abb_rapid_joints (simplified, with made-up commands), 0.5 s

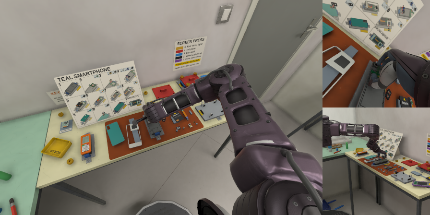R joints 87 33 -124 102 28 -57 106, 543 -107 24, 9 0 -100, 99 -5 9, 15, tips 14 19 90, 14 58 89, 5 36 62, -8 34 56, -17 33 50. Torso joints 614. Base. Head -20 49. Camera 124 -29 582, 62 -23 -75, -34 -94 0
MoveAbsJ [86.8,32.8,-123.7,101.6,27.8,-56.8,105.6], v10, fine, tool0;
g_MoveTo 15.3;
Set_thumb [13.7,19.5,90.0];
Set_index [14.3,58.5,89.4];
Set_middle [5.3,36.3,62.0];
Set_ring [-7.9,33.8,55.7];
Set_little [-17.5,33.1,50.3];
Set_torso [613.9];
Set_base [0.0,0.0,0.0];
Set_head [-20.2,48.6];

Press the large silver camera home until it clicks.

MoveAbsJ [85.0,32.2,-123.7,100.1,26.6,-56.4,106.0], v20, fine, tool0;
g_MoveTo 16.0;
Set_thumb [13.7,19.1,91.1];
Set_index [13.5,60.7,94.2];
Set_middle [5.3,36.3,62.1];
Set_ring [-7.9,33.8,55.8];
Set_little [-18.2,33.2,49.5];
Set_torso [613.1];
Set_base [0.0,-0.1,0.0];
